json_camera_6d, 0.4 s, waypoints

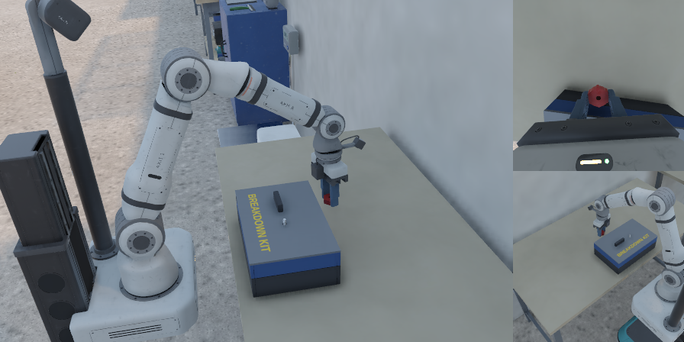R 198 72 1294, 11 86 50, 38 43 -82, 35. Base. Camera 813, -7 -87 -49
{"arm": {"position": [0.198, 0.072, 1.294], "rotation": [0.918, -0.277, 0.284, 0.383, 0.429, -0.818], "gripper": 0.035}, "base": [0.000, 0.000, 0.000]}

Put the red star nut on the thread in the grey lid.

{"arm": {"position": [0.178, 0.043, 1.258], "rotation": [0.583, -0.487, 0.651, 0.799, 0.197, -0.568], "gripper": 0.024}, "base": [0.000, 0.000, 0.000]}
